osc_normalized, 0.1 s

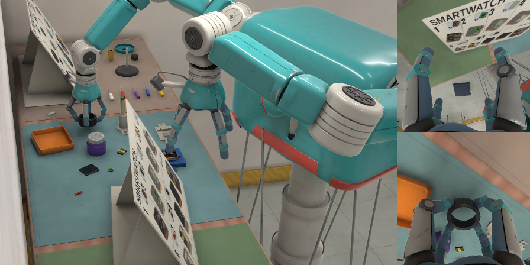R 293 -640 40, 0 0 -100, -83 56 0, 48, tips 0 -31 122, 31 0 122, 0 30 122, -31 0 122. L 416 48 364, 0 0 -100, 0 -100 0, 126, tips 0 73 123, 73 0 123, 0 -73 123, -73 0 123. Base. Camera 1090 857 991, -55 -66 -51, -79 61 5

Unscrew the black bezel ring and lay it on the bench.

[-0.003, -0.005, -0.043, 0.002, 0.001, -0.107, 0.47, 0.000, 0.000, 0.000, 0.000, 0.000, 0.000, 0.000, 0.000, 0.000, 0.000, 0.000, 0.000, 0.000, 0.000, 0.000, 0.000, 0.000, 0.000, -1.00, 0.000, 0.000, 0.000, 0.000, 0.000, 0.000, 0.000, 0.000, 0.000, 0.000, 0.000, 0.000, 0.000, 0.000, 0.000]
